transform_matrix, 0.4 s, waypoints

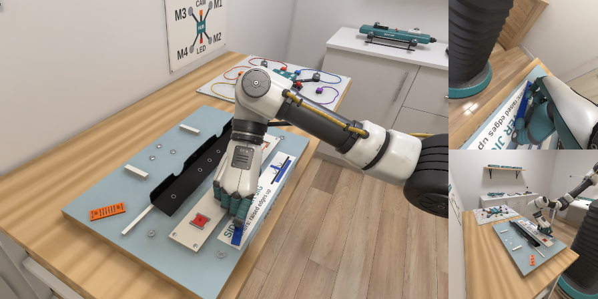R 419 -312 29, 0 0 -100, -10 99 0, 25, tips 16 19 106, 16 75 108, 6 44 71, -10 40 63, -21 39 57. Base. Camera 337 51 459, 26 -75 -61, -93 -36 4
matrix: -0.995 -0.104 -0.004 0.419 -0.104 0.995 0.004 -0.312 0.004 0.004 -1.000 0.029; gripper: 0.025; thumb: 0.016 0.019 0.106; index: 0.016 0.075 0.108; middle: 0.006 0.044 0.071; ring: -0.010 0.040 0.063; little: -0.021 0.039 0.057
base: 0.000 0.000 0.000

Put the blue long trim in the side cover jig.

matrix: -0.992 0.080 0.095 0.447 0.079 0.997 -0.017 -0.375 -0.096 -0.010 -0.995 0.050; gripper: 0.010; thumb: 0.016 0.023 0.106; index: 0.016 0.071 0.107; middle: 0.006 0.044 0.068; ring: -0.010 0.040 0.059; little: -0.021 0.039 0.054
